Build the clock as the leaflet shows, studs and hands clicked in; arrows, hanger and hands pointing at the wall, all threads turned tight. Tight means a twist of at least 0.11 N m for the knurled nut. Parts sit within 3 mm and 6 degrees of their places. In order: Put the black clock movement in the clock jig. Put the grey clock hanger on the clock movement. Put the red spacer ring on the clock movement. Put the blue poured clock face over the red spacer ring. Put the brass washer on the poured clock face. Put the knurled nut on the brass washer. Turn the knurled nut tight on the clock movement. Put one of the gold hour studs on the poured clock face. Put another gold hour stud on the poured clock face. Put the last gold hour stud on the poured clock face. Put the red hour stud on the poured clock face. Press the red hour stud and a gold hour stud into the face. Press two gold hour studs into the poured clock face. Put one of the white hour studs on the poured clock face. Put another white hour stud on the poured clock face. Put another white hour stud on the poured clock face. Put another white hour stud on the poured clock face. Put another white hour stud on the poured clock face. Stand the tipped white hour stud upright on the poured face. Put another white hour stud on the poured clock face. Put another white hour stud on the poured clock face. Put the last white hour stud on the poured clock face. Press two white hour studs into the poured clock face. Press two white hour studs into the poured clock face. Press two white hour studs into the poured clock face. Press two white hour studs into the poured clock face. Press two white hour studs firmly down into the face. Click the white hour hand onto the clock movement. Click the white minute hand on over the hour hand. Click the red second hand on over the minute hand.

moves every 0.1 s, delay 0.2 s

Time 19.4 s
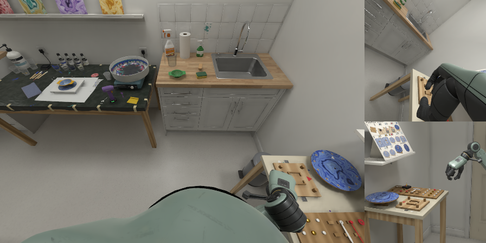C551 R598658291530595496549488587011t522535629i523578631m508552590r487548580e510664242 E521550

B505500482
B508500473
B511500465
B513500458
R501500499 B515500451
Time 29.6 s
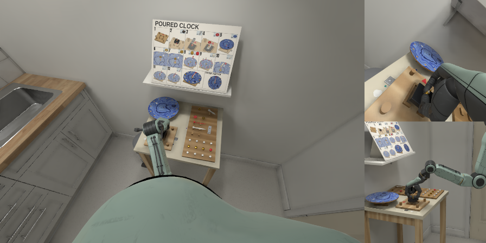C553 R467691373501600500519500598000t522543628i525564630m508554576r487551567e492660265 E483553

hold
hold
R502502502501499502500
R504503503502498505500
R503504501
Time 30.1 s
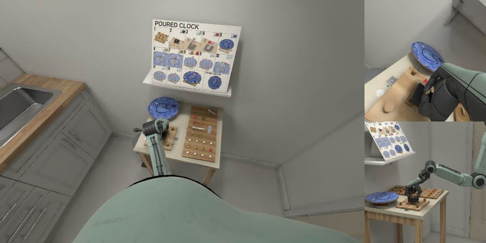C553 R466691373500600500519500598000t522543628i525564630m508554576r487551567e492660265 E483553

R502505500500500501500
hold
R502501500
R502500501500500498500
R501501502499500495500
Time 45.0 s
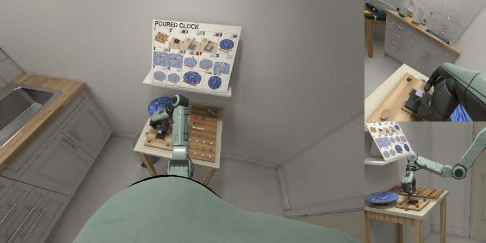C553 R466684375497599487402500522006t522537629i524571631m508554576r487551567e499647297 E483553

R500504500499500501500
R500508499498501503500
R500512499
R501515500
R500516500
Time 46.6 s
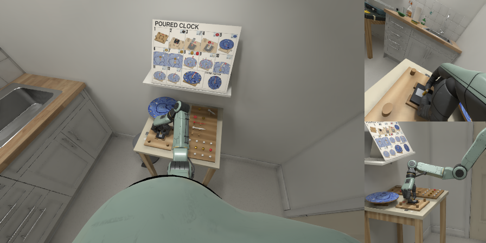C553 R466695374494599485403498523006t522538629i524571631m508554576r487551567e500648296 E483553

Rt500498500i500502500
Rt500497500i500502500
Rt500495501i500503500
hold
hold
Rt500499500
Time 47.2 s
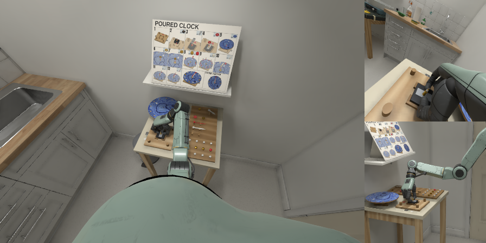C553 R466695374494599485403498523010t523534628i524574631m508554576r487551567e500648296 E483553

R500497500
R500492500
R500489500501504500500t500501500i500502500m500499505r500498505
R501491501501511500500t500503500m500498509r500497507
R506495503501519500500i499501500m500498509r500498509
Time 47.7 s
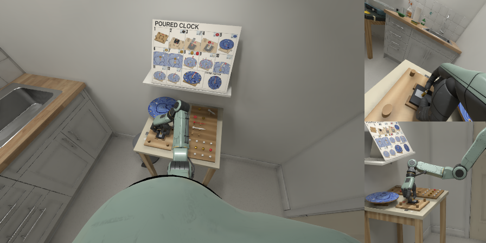C553 R466693374494599485403498524013t522532629i524575631m508554576r487551567e500648296 E483553

R513497506501525499500m500500507r500499507
R518498508502530498500m500500505r500500505
R519499509502531498500
R518500510502531498500
R519500511502532497500
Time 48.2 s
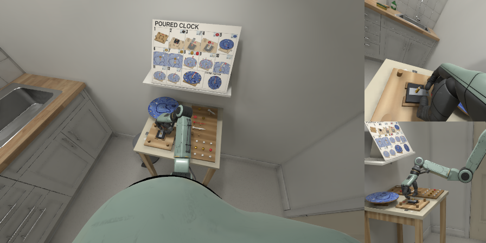C553 R471691378490599491422498563010t523535629i523577631m508552588r487548579e501654286 E483553

R521501511502532497500
R521501512503531497500
R524500514502531497500
R529500517502532497500
R535500521501532497500
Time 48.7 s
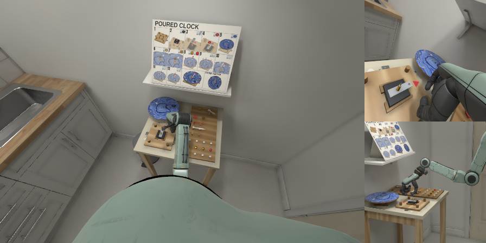C553 R483691385491600500471498596010t523535629i523577631m508552589r487548579e500658275 E483553

R540501524500532497500
R545500528500531496500
R548501529500531496500
R549500529500530496500
R548500529499528497500
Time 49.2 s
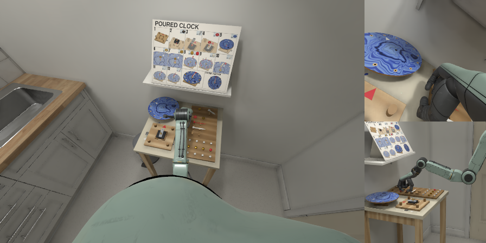C553 R504691398497600504530497595010t523535629i523577631m508552589r487548579e500656280 E483553

R540499525499522497500
R527499517499515497500
R515500508500508498500
R506500502500503499500
R501500500
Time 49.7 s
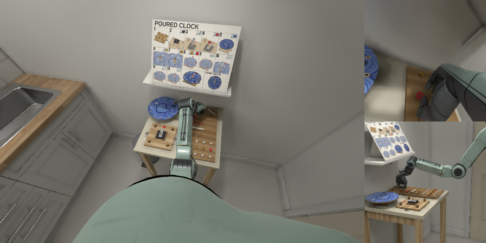C553 R525691411502600503566497575010t523535629i523577631m508552589r487548579e502647297 E483553

hold
hold
R499509503t500497500i500503499
R498517504
R498517503
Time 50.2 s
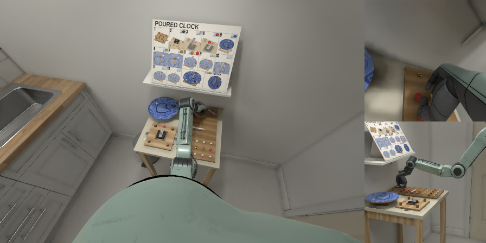C553 R525691411503600503567496574010t523535629i523577631m508552589r487548579e502646299 E483553

R499514501
R500508500
hold
hold
Rt500502500i500499500
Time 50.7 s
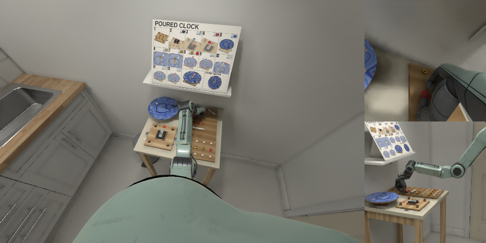C553 R525698412503600503567496574014t522533629i523580630m508552589r487548579e502646299 E483553

Rt500505500i501496500
hold
Ri500496500
Rt500497500i500496501
Ri500496501
Ri501495500
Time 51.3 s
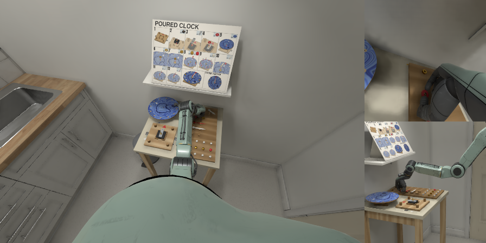C553 R525698412503600503567496575008t523537629i524575630m508552589r487548579e502646299 E483553

Ri501494500
Ri501495500
Rt500503499i500499499
Rt500505498i500498497m500500497r500500497
Rm500500496r500500496
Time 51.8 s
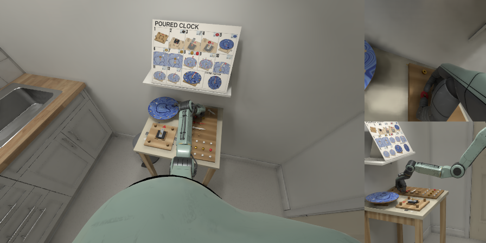C553 R525698412503600503567496574008t522533629i525569632m508552589r487548579e502646299 E483553

R500500500t500504499i500495498m500500496
R500494500t500503499m500500496r500500497
R498488499m500500496r500500497
R490485494
R480485487t500504498i501495498m500500496r500501497
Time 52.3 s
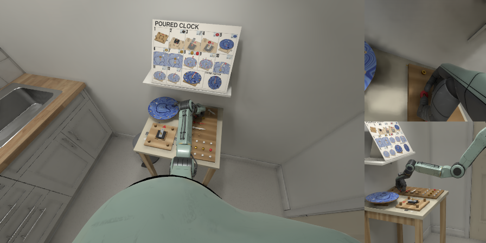C553 R525696412503600503567496575006t522536629i524570631m508552583r487548574e502646299 E483553

R469482480
R460480474m500500496r500501497
R454482471
R452488469m500501498r500501498
R451494469
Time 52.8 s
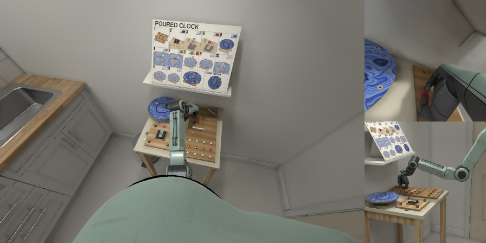C553 R510687402503600504567495574006t522536630i524570631m508552578r487550570e497650292 E483553

R450498468m500501499r500501498
R450499468
R451500469
R454501471
R460501474
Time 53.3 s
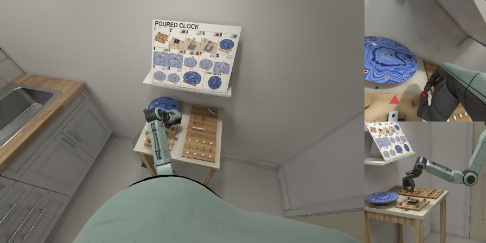C553 R483684384503600504567495574007t522536630i524570631m508554576r487551567e489656280 E483553

R471500482
R482500489
R492501495
hold
hold
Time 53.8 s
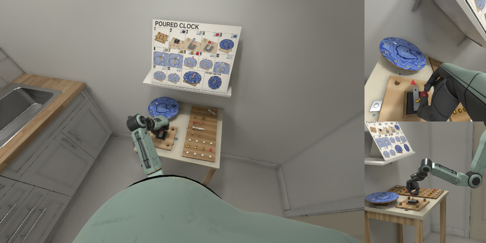C553 R467684373503600503567496574007t522536630i524570631m508554576r487551567e484657273 E483553

R500502500
R500506500
R500510500
R500514500
R500515500
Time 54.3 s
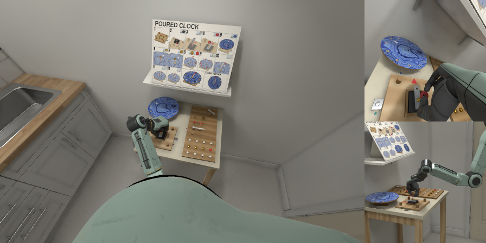C553 R467686373503600503567496575007t522536630i524570631m508554576r487551567e484657273 E483553

R500515500
R500513500
R500510500
R500506500
hold
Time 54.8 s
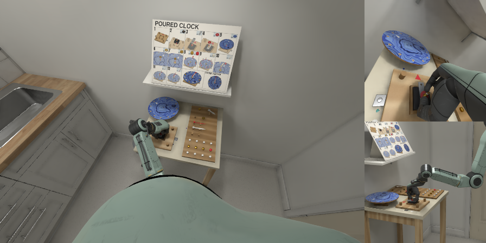C553 R467694373503600503567496575007t522536630i524570631m508554576r487551567e485658271 E483553

hold
hold
hold
Rt500503498i500496499r500501500
Rt500501499i500499499r500501500
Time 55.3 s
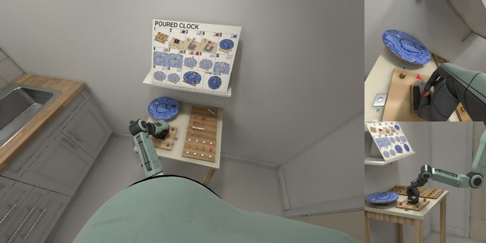C553 R467694374502600503567496575007t522536629i524571631m508554576r487551567e485658271 E483553

Rt500499500i500500499r500499500
Ri500501500r500499500
Rt500498500i500501500
Ri500501500
Rt500496500i500503500
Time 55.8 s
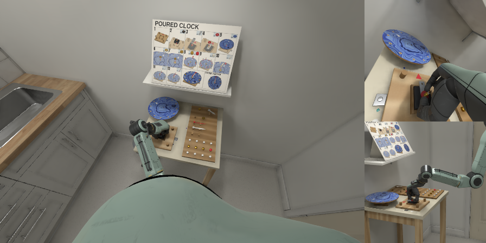C553 R467695373502600503567496575008t522535629i524572631m508554576r487551567e485658271 E483553

Rt500495500i500504500
Rt500495500
hold
R500498500t500500501
R500489500t500504500i499502500m499499514r500498513
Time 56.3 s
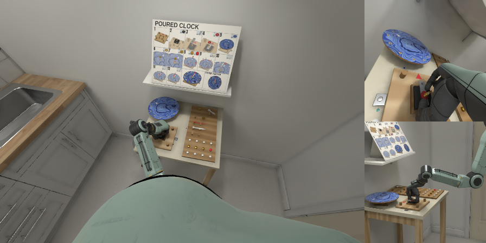C553 R467695373503600503567496575016t522529629i524576631m508554576r487551567e485658271 E483553

R500478500t500505500
R500466500499500501500t500504499m500500510r500499509
R500460500498500502500
R501467501497500501500
R501480501498500501500
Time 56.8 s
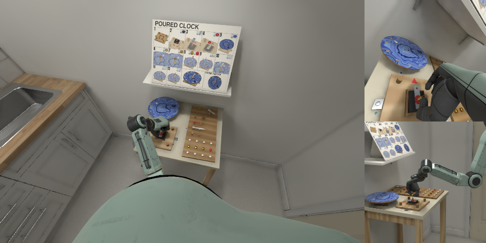C553 R467683373501600502567497575012t522534629i523578631m508552589r487548579e484657273 E483553

R500490501
hold
hold
hold
Rt505502501i500504502m500500502
Rt529517503i498524509m499503520r500499508
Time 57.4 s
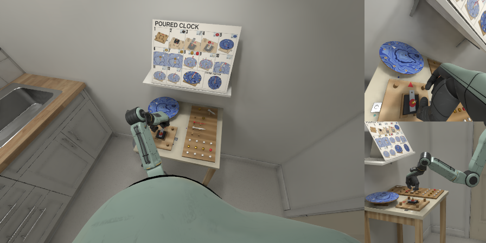C553 R467675373500600500567500575012t522534628i523578631m508553589r487548579e483656278 E483553

Rt551538494i500558507m497532553r498510540
Rt551556478i507576489m497594551r494559563
Rt525564463i510558481m499617514r491612535
Rt497553465i510528483m501592476r493610492
Rt484533478i506511490r497563471
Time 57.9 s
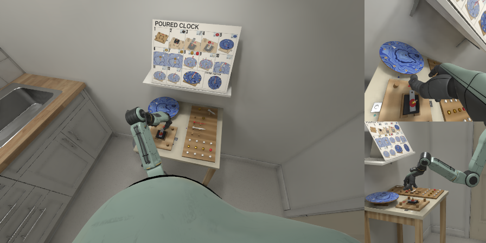C553 R467675373500600500567500575034t582581618i526650633m504618652r482583640e483656278 E483553

Rt491512490i502501500m500511490
Rt496493506i493474521m499478515r501494505
Rt494475515i489435534m499414523r503442526
Rt482459516i491407524m502381483r507392503
Rt468450504i497426507m503408447r508396454
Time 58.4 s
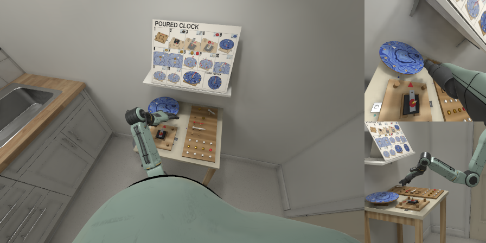C553 R467675373500600500567500575021t571618594i528651636m505665638r478665625e483656278 E483553

Rt467457494i500461497m504462448r506443442
Rt476471493m501493476
Ri500496499m500499493r501498491
Rt495496498i501495499r500500493
Rm500498502r499499504
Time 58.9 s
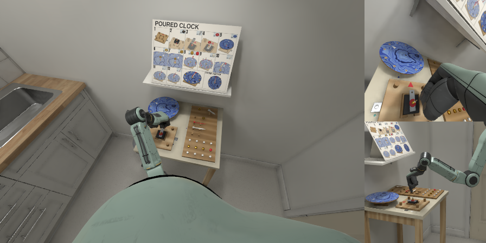C553 R467675373500600500567500575000t531556598i522565651m508553592r487548586e483656278 E483553

Rm500500504r499501506
Rm500500504
Rm500500504r500502506
Rm500499503
Rm500499503r500500504
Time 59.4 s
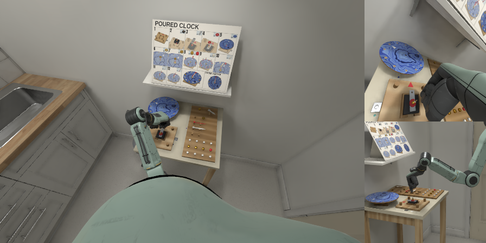C553 R467675373500600500567500575000t528554597i523561650m508552595r486548590e483656278 E483553

Rm500499503r500499503
Rm500499503r500499503
Rm500499503r500499503
Rm500499503r500499503
Rm500499503r500499503
Rm500499503r500499503
Rm500499503r500500503
Ri501505501m500499503r500500503
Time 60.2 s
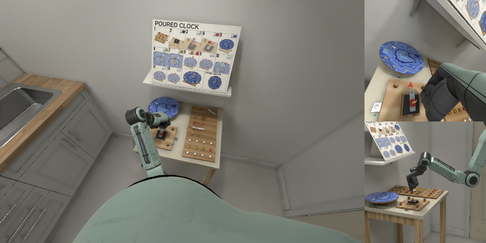C553 R467675373500600500567500575000t528554597i523561650m508549604r486547600e483656278 E483553

Rm500500503r500500503
Ri501505501m500500503r500499503
Ri502505502m500500503r500499503
Rm500500503r500500503
Ri502505501m500500503r500500503
Ri502505501m500500503r500500503
Ri502505501m500500503r500500503
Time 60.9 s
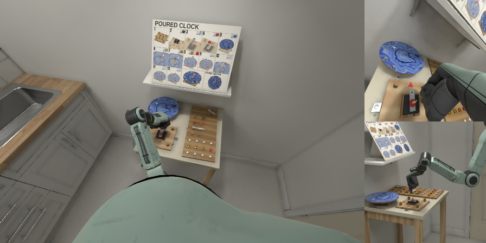C553 R467675373500600500567500575000t528554597i526565651m508548609r486546606e483656278 E483553

Ri501502500m500500503r500500503
Rm500500503r500500503
Ri500498499m500500503r500500503
Ri500497499m500500503r500500503
Ri500497499m500500503r500500503
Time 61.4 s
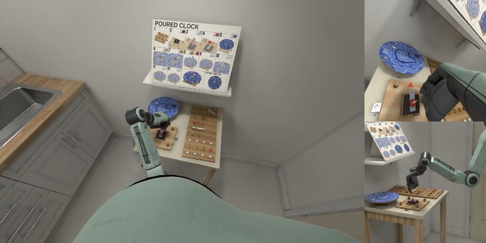C553 R467675373500600500567500575000t528554597i528568651m508548616r486546614e483656278 E483553

R499501500498498499500i500497499m499500503r500501503
R497503501495493497500m499500503r500501503
R495506502491486495500i500498499m500500503r500501503
R493509502488479493500m500500503r500500503
R492510503485475492500i500498499m500500503r500500503
R492509504484473491500i500498499m500500503r500501503
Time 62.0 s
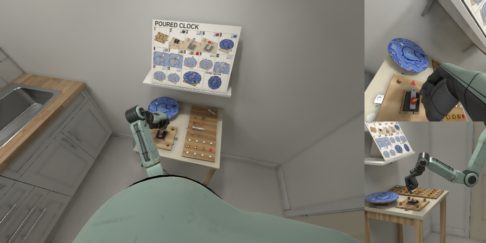C553 R466677374507599490554504584000t528554597i528564650m507548621r486547618e482655280 E483553

R493508504485472492500m500501503r500501503
R493508503485471493500i500498499m500501503r500501503
R494507503485470493500i499498499m500501503r500501503
R495506505486470493500i499498499m500501503r500501503
R496505506487470494500i500498499m500501503r500501503
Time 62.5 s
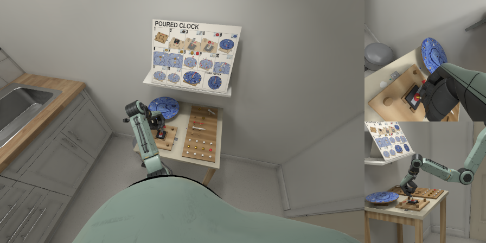C553 R463682374534590473507526596000t528554597i528562648m507549626r486548623e479651287 E483553

R496504506487470494500i500499499m500501503r499501503
R497504506487470494500i500499499m500501503r500501503
R497503507487470495500i500499499m500501503r500501503
R496502509487469496500i500498498m500501503r500501503
R496502509488469497500i500498498m499501503r500502503
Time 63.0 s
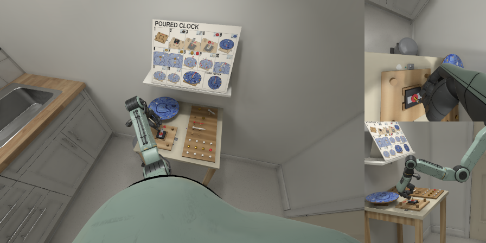C553 R462684378560577478461552576000t528554597i527559647m507551631r486550629e476646294 E483553

R496502510489469498500i500498498m500501503r500502503
R496502511490468498500i500497498m500501503r500502503
R495502511490468498500i500497498m500502503r500502503
R494501511490468499500i500497498m500502503r500502503
R494501512491468500500i500498498r499502503
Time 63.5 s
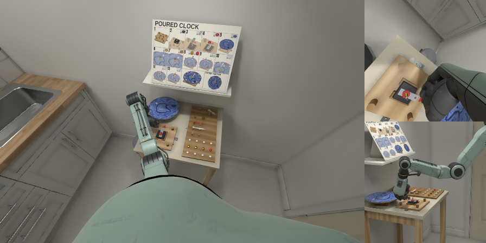C553 R460685385571571503432567529000t528554597i527555643m506553636r486553634e474641301 E483553

R493501513491468500500
R492502513491467501500
R491501513492467502500
R491501511493468502500
R491501510494471502500
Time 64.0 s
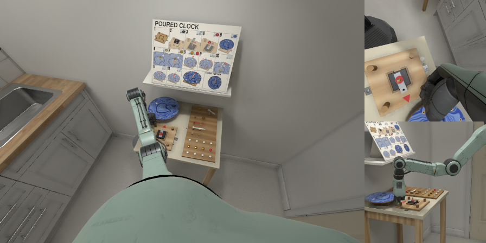C553 R454686393558574535434567467000t528554597i527553641m506554639r485555637e472633309 E483553

R492501509495477502500
R494501506497484502500
R497500503498491502500
hold
hold
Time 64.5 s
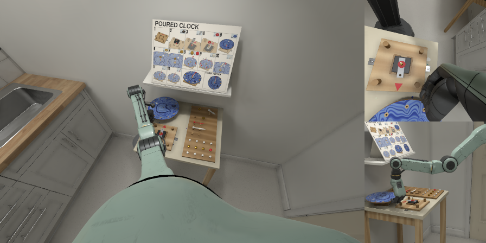C553 R450687398540579547449562440000t528554597i527553641m506554639r485555637e471629313 E483553

hold
R501509501
R503517503
R504519505
R505516506
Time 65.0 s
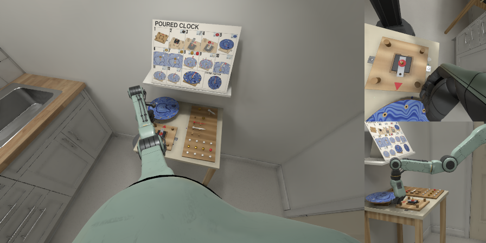C553 R450690398539579547449561439000t528554597i527553641m506554639r485555637e471629314 E483553

R507510509
R510504511501500500500
R511500512502500499500
R511500512503499498500
R510499512503499497500
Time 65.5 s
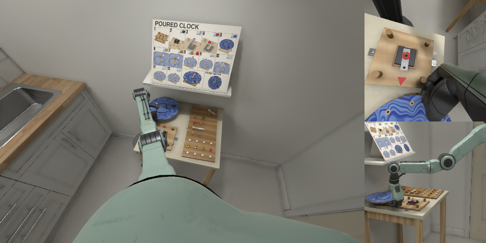C553 R454696403540579548450562440000t528554597i527553641m506554639r485555637e472625317 E483553

R509500511504500497500i499500500
R505500508504503497500
R500500506503506497500
R499500505503505497500r501500500
R500501505504502497500i501500500
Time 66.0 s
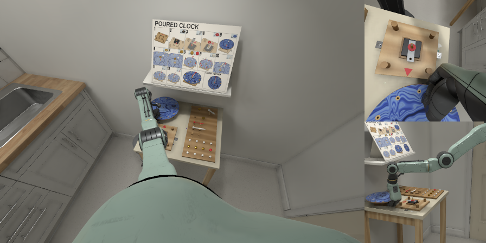C553 R458695409545573551452568445000t528554597i526553641m506554639r485556637e472622319 E483553

hold
R501500501r500499500
hold
Rr499499499
hold
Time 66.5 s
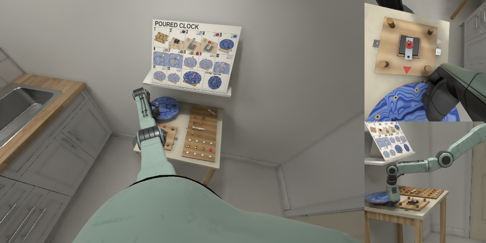C553 R458695411549570553452572449000t528554597i527553641m506554639r485556637e471621320 E483553

hold
R500500500502501498500r500501501
R500499500503501497500
R500499499503500496500
R500499499504500496500
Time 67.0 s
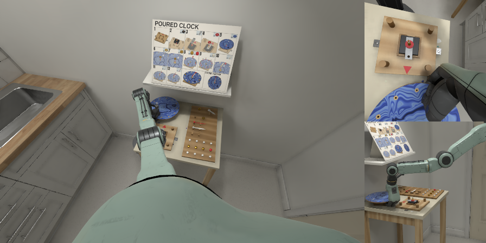C553 R458695411551568553453574451000t528554597i527553641m506554639r485555637e470621320 E483553

R500498500504500497500r501500500
R500498500504500497500
R500499500504500496500r500499499
R500499500504500496500
R500499500503500496500
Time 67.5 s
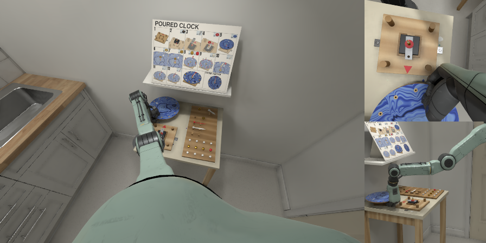C553 R459694411555561558458580456000t528554597i527553641m506554639r486556638e469625316 E483553

R500497500503500497500m500499500
R499491499501500499500i499499499m500498499
R497484497499500501500i499498499
R495479496498500502500i499496498m500496498r501499500
R495476494i500494497m500496497r501498500
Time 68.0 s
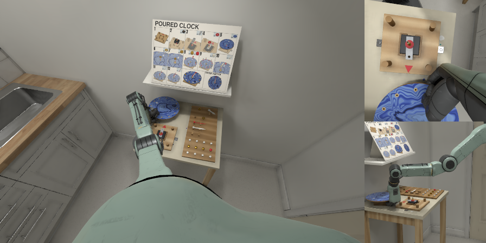C553 R459691410557556560462583459000t528553597i526554642m506555640r485556637e468627314 E483553

R494472488500500501500i500492495m500495496
R494472481500500500500i501492495r500498499
R499481473500498499500
R505490468500497499500
R509496462500496499500i500504502m500502502r499501500
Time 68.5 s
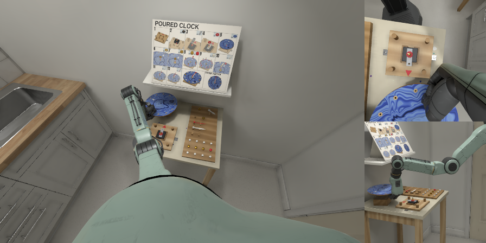C553 R456678404555559560460581457000t528554597i525550639m507553638r486554637e468631310 E483553

R510498458501496499500i500507504m500504503r499503500
R511500455501496499500i500509504m499505503r499503500
R512500455500496499500i501503502
R512500455500496499500i501495498m500496497r501499499
R512500455500496499500i501490495m501491494r501496498
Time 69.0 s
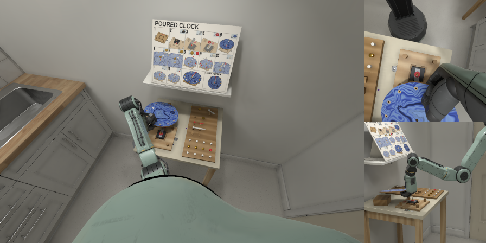C553 R461676382549558564464581454000t528553598i525561645m506559642r484558638e474647292 E483553

R510501457500496499500
R506505462500497499500
R500511470500497499500m499499499r500500501
R494516480500498499500i500496498m499499499r500500502
R492516488500498499500i500495498m499498499
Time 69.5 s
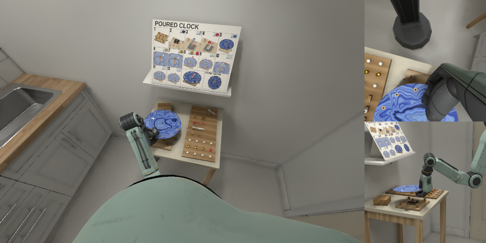C553 R465677360544558568468581451000t528554597i527554642m508554639r485555636e482657273 E483553

R494511493i500493497m500496498
R497505496i500492496m500495497r501498499
R499502498i499493495m500495496r501497497
hold
hold
